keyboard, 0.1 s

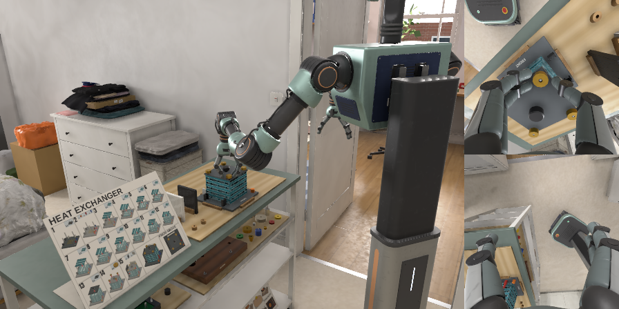R 491 533 1763, 1 100 -1, 79 -1 -61, 126, tips 0 -80 143, 12 78 144, -12 79 144. L -34 598 1442, 0 100 0, -97 0 -23, 31, tips 0 25 146, 12 -23 147, -12 -23 146. Base. Camera 759, -1 33 94, 100 3 0

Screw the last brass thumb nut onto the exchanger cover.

L> s1 q12
